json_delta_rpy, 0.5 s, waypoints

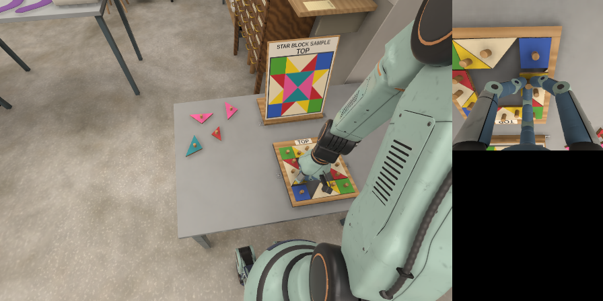R 275 -112 51, -1 0 -100, 50 86 0, 7, tips 0 -11 146, 11 6 146, -9 5 146. Base. Head -8 60. Camera 38 201 722, 49 -7 -87, -14 -99 0

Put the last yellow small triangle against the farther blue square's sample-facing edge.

{"arm": {"position": {"x": -0.3, "y": -0.6, "z": -6.1}, "rotation": {"roll": -0.2, "pitch": -0.1, "yaw": 0.0}, "grip": 0.00, "thumb": {"thumb_x": 0.0, "thumb_y": 10.0, "thumb_z": -5.1}, "index": {"index_x": -13.1, "index_y": -7.4, "index_z": -7.2}, "middle": {"middle_x": 13.1, "middle_y": -7.4, "middle_z": -7.8}}, "base": {"forward": 0.0, "left": -0.1, "turn_left": 0.0}}
